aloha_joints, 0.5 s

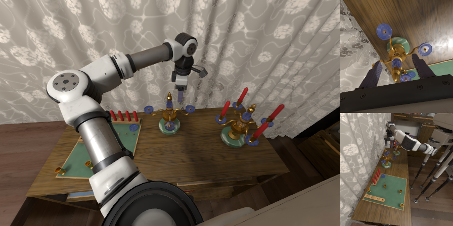R joints -28 108 81 101 73 93 39, 690 -214 1072, 6 -1 -100, -91 42 -6, 71. Torso joints 655. Base. Camera 246 -23 1447, 66 -20 -73, -29 -96 0
[-0.484, 1.888, 1.414, 1.769, 1.281, 1.629, 0.682, 0.64, 0.655, 0.000, 0.000, 0.000]

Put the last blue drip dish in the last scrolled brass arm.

[-0.777, 1.886, 1.331, 1.932, 1.256, 1.601, 0.437, 0.64, 0.653, 0.000, 0.000, 0.000]
